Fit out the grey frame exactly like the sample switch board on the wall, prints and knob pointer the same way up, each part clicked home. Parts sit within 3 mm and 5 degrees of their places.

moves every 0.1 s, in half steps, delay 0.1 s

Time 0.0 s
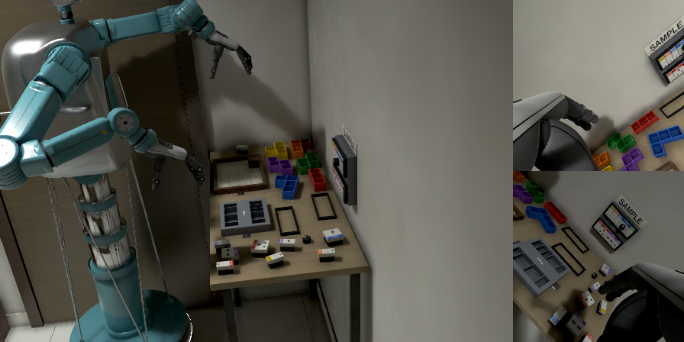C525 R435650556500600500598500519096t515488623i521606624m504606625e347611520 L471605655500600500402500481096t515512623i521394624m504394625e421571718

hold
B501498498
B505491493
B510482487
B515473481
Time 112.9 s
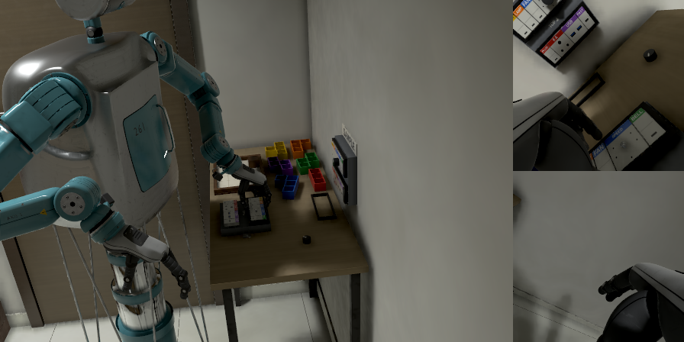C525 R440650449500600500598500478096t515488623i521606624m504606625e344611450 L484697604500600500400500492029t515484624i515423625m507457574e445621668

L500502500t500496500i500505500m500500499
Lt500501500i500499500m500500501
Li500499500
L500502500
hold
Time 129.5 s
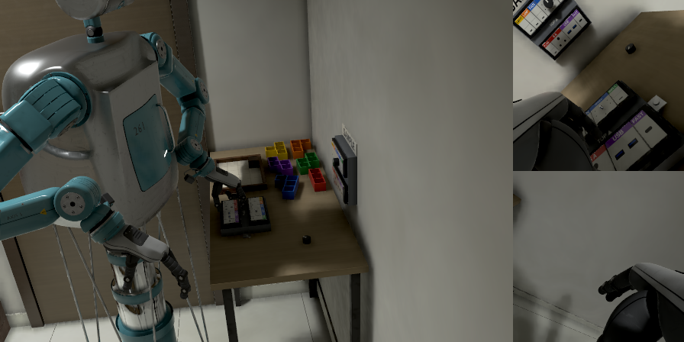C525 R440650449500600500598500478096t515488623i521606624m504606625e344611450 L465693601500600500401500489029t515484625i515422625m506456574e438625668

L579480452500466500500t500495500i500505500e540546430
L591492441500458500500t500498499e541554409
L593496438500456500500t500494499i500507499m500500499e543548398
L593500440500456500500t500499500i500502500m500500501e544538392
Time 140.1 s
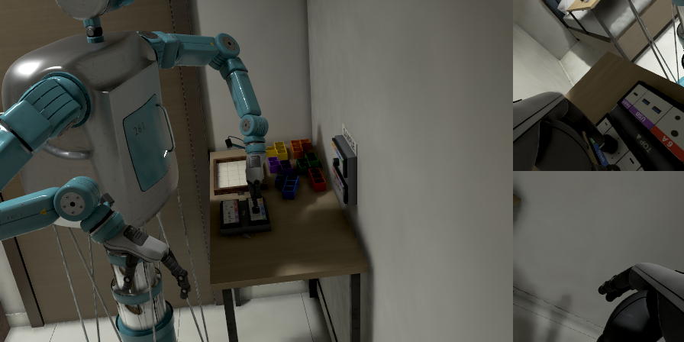C525 R440650449500600500598500478096t515488623i521606624m504606625e344611450 L484691603500600506498494600019t515477624i515429626m506457574e465592671

L519464473500512500500t500513500i500487500
L534458449498528500500t500516500i500484500
L547462426496546501500t500516500i500484500
L555466414496558501500t500511500
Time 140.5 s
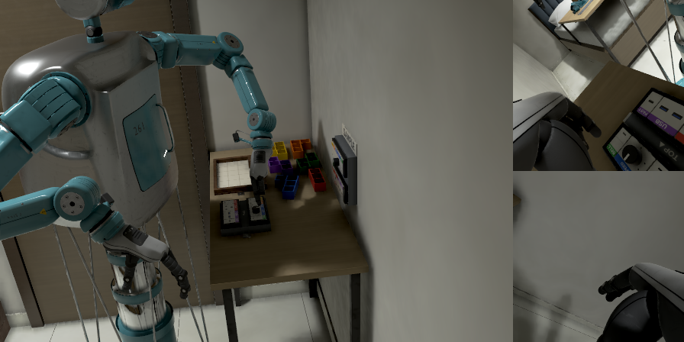C525 R440650449500600500598500478096t515488623i521606624m504606625e344611450 L490683593501600505518495598044t515494625i515412626m506457574e471592665

L554468412496562501500
L553468415495560503500e559516397
L553470417495556503500e553510388
L542476431496542501500
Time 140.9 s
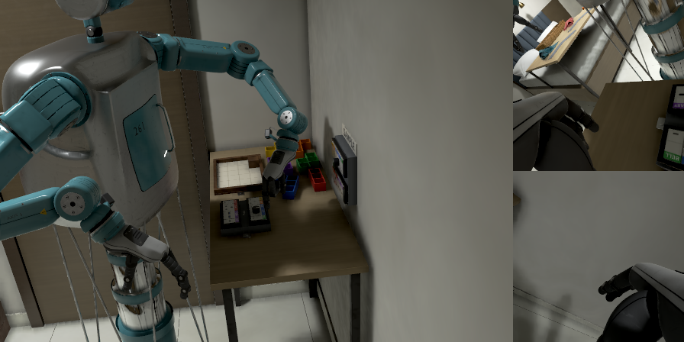C525 R440650449500600500598500478096t515488623i521606624m504606625e344611450 L502676574500600501559500581053t515499625i515407626m506457574e484595643

L530484450498526500500
L515492476500512500500
hold
L502500502
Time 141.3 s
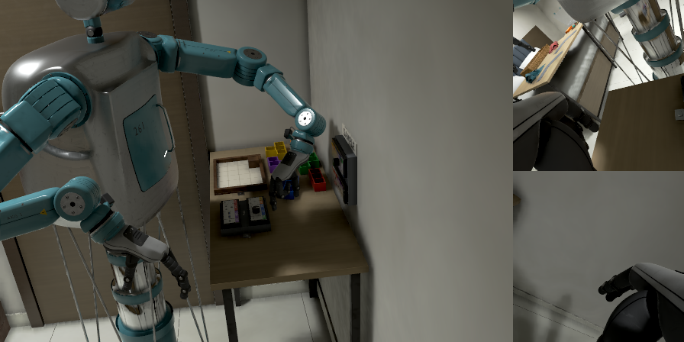C525 R440650449500600500598500478096t515488623i521606624m504606625e344611450 L506674567499600500568501573053t515499625i515407626m506457574e487596633

hold
hold
hold
hold
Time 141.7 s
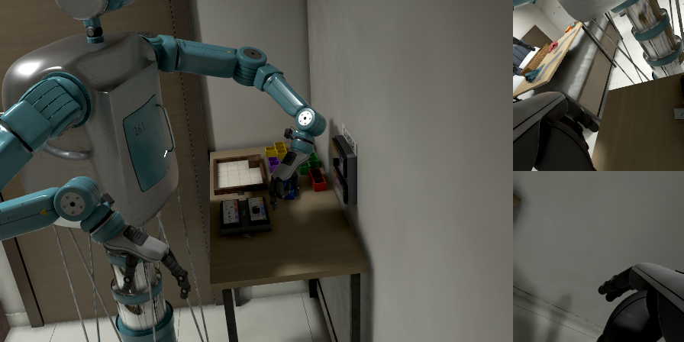C525 R440650449500600500598500478096t515488623i521606624m504606625e344611450 L506674567500600500568500573053t515499625i515407626m506457574e487596633

hold
hold
hold
hold
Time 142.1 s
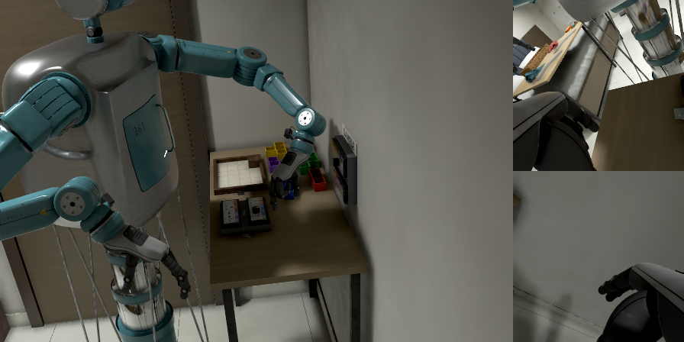C525 R440650449500600500598500478096t515488623i521606624m504606625e344611450 L506674567500600500568500573053t515499625i515407626m506457574e487596633

hold
hold
hold
hold
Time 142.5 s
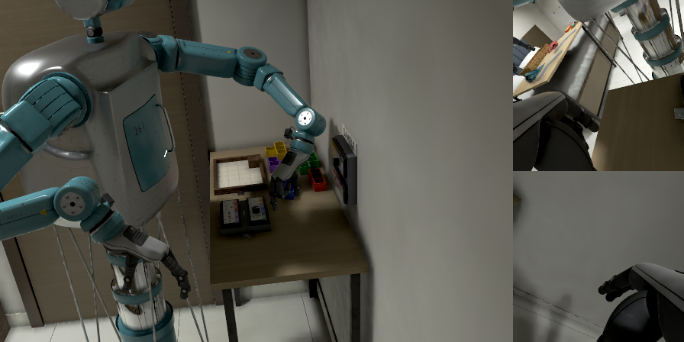C525 R440650449500600500598500478096t515488623i521606624m504606625e344611450 L506674567500600500568500573053t515499625i515407626m506457574e487596633

done
